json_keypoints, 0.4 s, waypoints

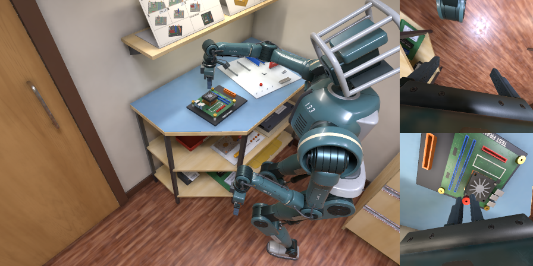R 565 -232 922, 0 0 -100, -19 98 0, 16. L 290 229 669, 0 0 -100, 0 100 0, 110. Base. Camera 274 792 1697, 22 -65 -73, -95 -31 -2
{"right": {"points": [565.7, -232.2, 1041.5, 568.8, -249.7, 921.5, 562.0, -214.6, 921.5]}, "left": {"points": [290.2, 229.2, 789.4, 290.2, 294.3, 669.4, 290.2, 164.3, 669.4]}, "base": [0.0, 0.0, 0.000]}

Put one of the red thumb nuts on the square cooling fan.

{"right": {"points": [566.4, -232.2, 1038.3, 568.1, -246.3, 918.3, 562.7, -218.1, 918.4]}, "left": {"points": [290.1, 229.1, 789.6, 290.1, 294.1, 669.6, 290.1, 164.1, 669.6]}}
